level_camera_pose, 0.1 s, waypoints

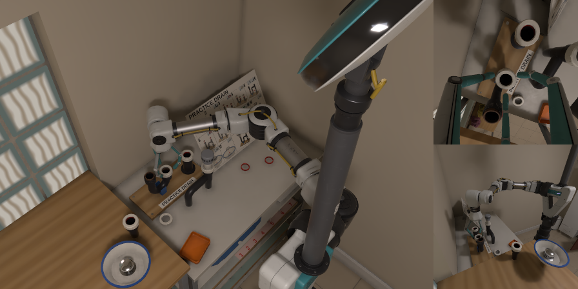R -206 1379 1014, 0 100 0, 65 0 -76, 60, tips 0 -36 200, 32 19 200, -32 18 199. Base. Camera 1522, 0 77 64, 100 0 0
R449845504500600500565500424060t500500500i500500500m500500500 B500500500

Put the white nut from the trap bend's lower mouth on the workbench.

R449850504500600500565500424061m499500500 B500499500
